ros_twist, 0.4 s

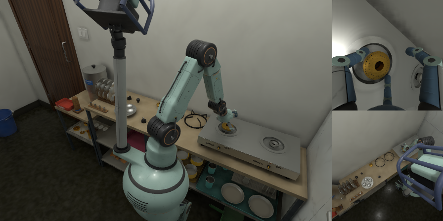R 451 -211 139, 58 -28 -77, -6 -95 31, 93, tips 0 -54 147, 47 27 147, -47 27 147. Base. Camera -596 -346 917, 70 41 -58, 51 -86 1

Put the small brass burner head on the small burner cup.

twist: {linear: {x: 0.013, y: 0.160, z: 0.060}, angular: {x: -0.02, y: 0.00, z: 0.32}}
gripper: {position: 0.079}
thumb: {thumb_x: 0.000, thumb_y: 0.013, thumb_z: -0.001}
index: {index_x: -0.016, index_y: -0.009, index_z: -0.001}
middle: {middle_x: 0.016, middle_y: -0.010, middle_z: -0.001}
cmd_vel: {linear: {x: 0.000, y: 0.000}, angular: {z: 0.000}}
